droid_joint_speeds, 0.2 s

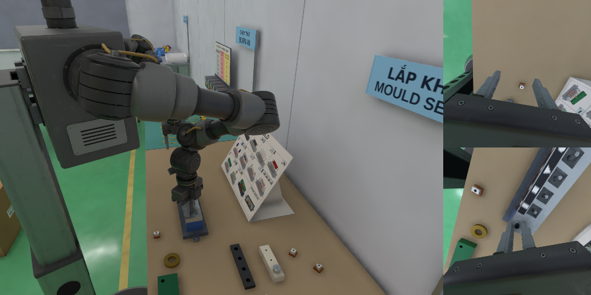R joints 74 7 -128 120 -62 -34 -91, 285 -116 93, 0 0 -100, 93 37 0, 16. L joints 86 36 -124 109 -56 -14 47, 440 275 143, 0 0 -100, 93 -37 0, 68. Torso joints 913. Base. Camera -53 -774 728, 52 72 -46, 81 -59 0

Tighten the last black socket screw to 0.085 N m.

[-0.08, 0.10, 0.13, 0.00, -0.10, -0.04, -1.70, 0.85, 0.01, -0.01, 0.00, 0.01, -0.01, 0.00, 0.02, 0.38, -0.002, 0.000, 0.000, 0.00]
